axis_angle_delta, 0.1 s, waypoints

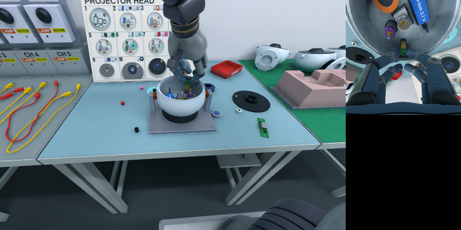R 717 103 865, 36 -20 -91, 50 87 0, 12, tips 18 -13 147, 18 15 147, -18 9 145, -18 -9 145. Base. Head -4 43. Camera 317 184 1071, 73 -5 -68, -7 -100 0

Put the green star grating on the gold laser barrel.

position: 0.0 0.0 -0.1; gripper: 1.7; thumb: 0.0 -0.3 0.0; index: 0.0 0.3 0.0; middle: 0.0 0.3 0.0; ring: 0.0 -0.3 0.0
base: 0.0 0.0 0.0
head: -0.1 0.0
